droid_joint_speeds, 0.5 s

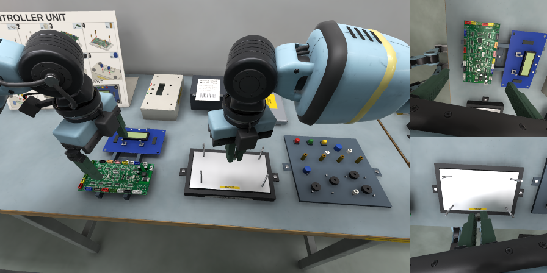R joints 121 21 -91 104 93 -89 68, 453 -41 928, 0 0 -100, 27 -96 0, 10. L joints 137 52 -110 120 -81 80 -33, 438 231 933, -1 -1 -100, 99 -15 -1, 104. Torso joints 392. Base. Head 4 50. Camera 196 6 1291, 64 5 -77, 7 -100 0

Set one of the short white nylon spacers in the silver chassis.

[-0.04, -0.39, -0.06, -0.22, -0.04, 0.08, 0.17, 1.00, -0.23, 0.07, -0.16, -0.03, -0.29, -0.20, 0.24, 0.05, -0.001, 0.000, 0.000, 0.000, 0.00, 0.00]
